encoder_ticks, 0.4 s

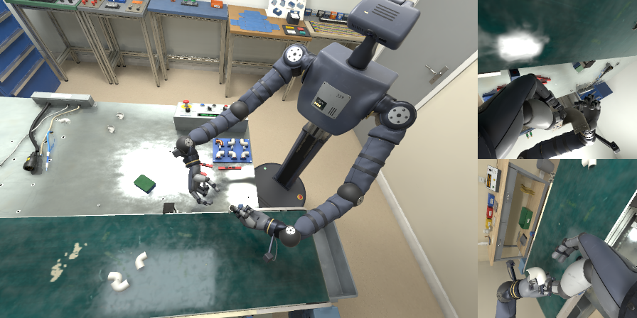R joints 49 13 -14 49 79 -75 46, 686 -89 305, -21 97 -9, 76 11 -64, 40, tips 16 19 124, 24 74 126, 6 74 126, -10 40 66, -21 39 60. L joints 43 14 -33 56 99 -63 101, 652 -2 270, 17 -94 29, -4 29 96, 0, tips 15 -38 125, 17 -51 125, 7 -44 69, -10 -41 61, -21 -40 55. Torso joints 824. Base. Camera 899 121 1011, -48 -30 -83, -67 73 13
2610,2197,1888,2601,2947,1196,2575,40,16,19,124,24,74,126,6,74,126,-10,40,66,-21,39,60,2533,2208,1667,2690,3179,1326,3193,0,15,-38,125,17,-51,125,7,-44,69,-10,-41,61,-21,-40,55,824,0,0,2048

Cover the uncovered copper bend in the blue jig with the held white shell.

2611,2194,1890,2599,2945,1201,2590,40,16,19,124,24,74,125,6,75,126,-10,40,65,-21,39,60,2533,2208,1667,2690,3179,1325,3193,0,16,-44,123,17,-49,125,7,-44,68,-11,-41,61,-21,-40,56,824,0,0,2048
